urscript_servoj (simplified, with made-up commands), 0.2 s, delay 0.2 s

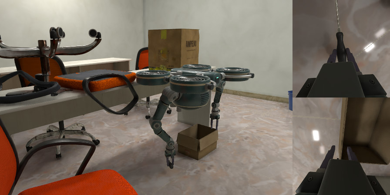R joints 31 94 -109 93 -87 13 83, 62 -471 239, 0 0 -100, 100 5 0, 40. L joints 24 20 -120 70 -1 -36 91, 102 91 71, 13 -18 -97, -50 -86 9, 30. Torso joints 72. Camera -1031 1351 1075, 72 -64 -25, -67 -74 -1
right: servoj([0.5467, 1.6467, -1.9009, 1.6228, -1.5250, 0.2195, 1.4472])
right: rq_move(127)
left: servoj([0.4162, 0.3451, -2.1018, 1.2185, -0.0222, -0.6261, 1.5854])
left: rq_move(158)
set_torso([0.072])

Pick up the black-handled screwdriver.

right: servoj([0.5467, 1.6466, -1.9009, 1.6224, -1.5239, 0.2195, 1.4461])
left: servoj([0.4771, 0.3278, -2.2017, 1.2409, 0.0194, -0.6177, 1.4228])
left: rq_move(252)
